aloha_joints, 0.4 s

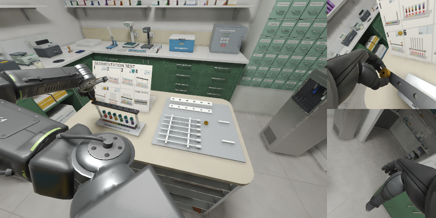R joints 4 124 5 133 83 -64 82, 415 -340 1117, 0 0 -100, 88 -48 0, 81, tips 13 -10 103, 18 89 104, 3 90 105, -11 90 102, -24 88 86. L joints 66 139 -85 110 61 -64 86, 104 708 1026, 0 6 -100, 17 -98 -6, 19, tips 12 -25 104, 20 -57 105, 5 -55 105, -9 -36 47, -18 -35 43. Torso joints 722. Base. Head 54 41. Camera 101 68 1401, 45 61 -65, 80 -59 0
[1.150, 2.423, -1.480, 1.918, 1.069, -1.119, 1.503, 0.24, 0.012, -0.025, 0.104, 0.020, -0.057, 0.105, 0.005, -0.055, 0.105, -0.009, -0.036, 0.047, -0.018, -0.035, 0.043, 0.077, 2.163, 0.086, 2.325, 1.453, -1.116, 1.430, 1.00, 0.013, -0.010, 0.103, 0.018, 0.089, 0.104, 0.003, 0.090, 0.105, -0.011, 0.090, 0.102, -0.024, 0.088, 0.086, 0.722, 0.000, 0.000, 0.000, 0.934, 0.713]

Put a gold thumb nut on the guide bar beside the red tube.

[1.154, 2.416, -1.499, 1.917, 1.057, -1.110, 1.515, 0.05, 0.013, -0.036, 0.100, 0.019, -0.050, 0.103, 0.005, -0.051, 0.103, -0.009, -0.036, 0.047, -0.018, -0.034, 0.043, 0.076, 2.164, 0.088, 2.325, 1.453, -1.116, 1.431, 1.00, 0.013, -0.010, 0.103, 0.018, 0.089, 0.104, 0.003, 0.090, 0.105, -0.011, 0.090, 0.102, -0.024, 0.088, 0.086, 0.722, 0.000, 0.000, 0.000, 0.934, 0.713]
